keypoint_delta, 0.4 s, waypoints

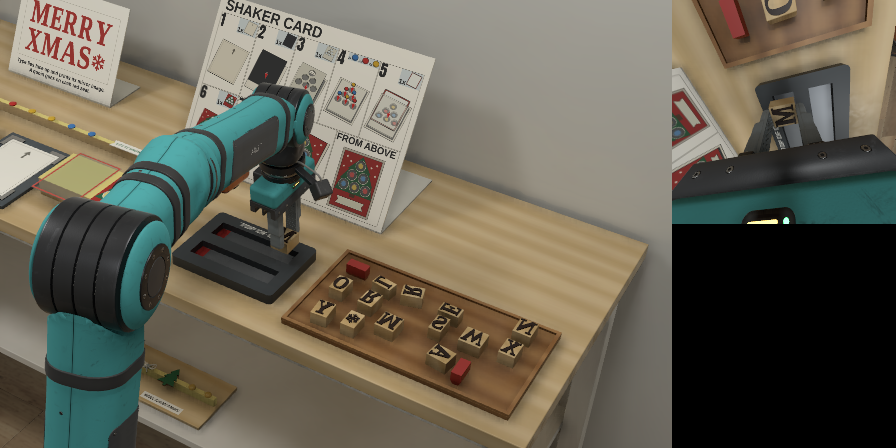R -36 1059 1404, 4 100 6, -53 8 -85, 33. Camera 1923, 2 59 80, 100 -4 0

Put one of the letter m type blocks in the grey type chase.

R496503503494501494505500508
